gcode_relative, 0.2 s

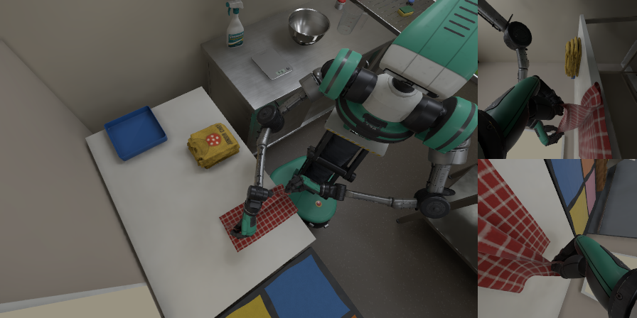R 656 -240 907, 38 -48 -79, 55 80 -22, 0, tips 15 41 125, 19 50 125, 4 47 125, -13 47 121, -28 49 110. L 379 -138 899, 71 -54 -46, 35 83 -43, 0, tips 14 -40 125, 21 -49 125, 4 -48 126, -12 -47 122, -27 -49 109. Base. Camera 812 -193 1916, -39 -19 -90, -53 85 5

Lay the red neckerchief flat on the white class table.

T1 G91 G1 X3.1 Y5.9 Z-8.4 A-2.2 B0.1 C-0.3 S0.5
T2 G91 G1 X5.2 Y10.6 Z-8.6 A-4.1 B2.1 C-0.1 S0.0
